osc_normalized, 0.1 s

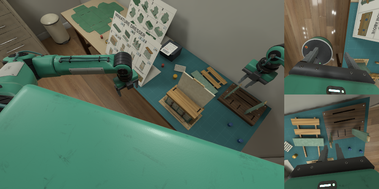R 626 -362 185, 1 0 -100, -51 -86 0, 26. L 423 203 142, 0 0 -100, 77 -64 0, 90. Base. Camera 116 20 751, 44 15 -89, 32 -95 0

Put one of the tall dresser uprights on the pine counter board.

[0.007, 0.007, -0.050, -0.002, 0.007, 0.000, 0.53, 0.000, 0.000, 0.000, 0.000, 0.000, 0.000, -0.64, 0.000, 0.000, 0.000]
